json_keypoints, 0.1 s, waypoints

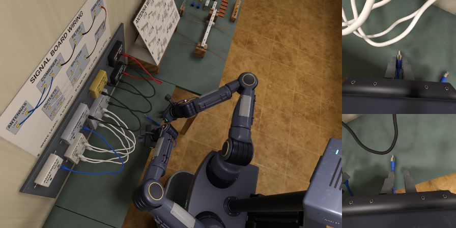R 456 -329 861, 58 -1 -81, -23 -96 -15, 21. L 504 -167 849, 57 7 -82, 26 -96 10, 13. Base. Camera 398 172 1985, 0 -43 -91, -94 -31 15
{"right": {"points": [386.3, -327.5, 958.5, 461.0, -308.8, 864.2, 451.7, -348.5, 858.0]}, "left": {"points": [435.2, -176.1, 947.3, 508.1, -182.8, 850.8, 499.5, -151.5, 847.6]}, "base": [0.0, 0.0, 0.000]}

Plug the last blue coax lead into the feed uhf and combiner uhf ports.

{"right": {"points": [399.4, -292.3, 947.3, 472.4, -289.8, 849.9, 459.4, -329.0, 848.0]}, "left": {"points": [423.8, -147.8, 945.3, 498.6, -163.8, 852.3, 493.8, -145.0, 847.4]}}
